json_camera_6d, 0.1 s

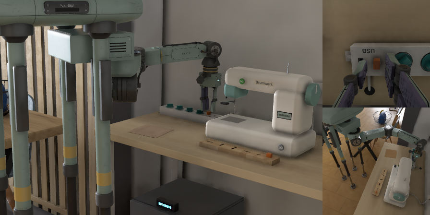R 205 -4 2225, -1 97 24, -76 -17 62, 30. Base. Camera 589, 1 -97 -24
{"arm": {"position": [0.205, -0.004, 2.225], "rotation": [-0.646, 0.174, -0.743, -0.763, -0.165, 0.625], "gripper": 0.030}, "base": [0.000, 0.000, 0.000]}

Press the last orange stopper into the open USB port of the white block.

{"arm": {"position": [0.183, -0.018, 2.198], "rotation": [-0.656, 0.171, -0.735, -0.754, -0.168, 0.635], "gripper": 0.032}, "base": [0.000, 0.000, 0.000]}
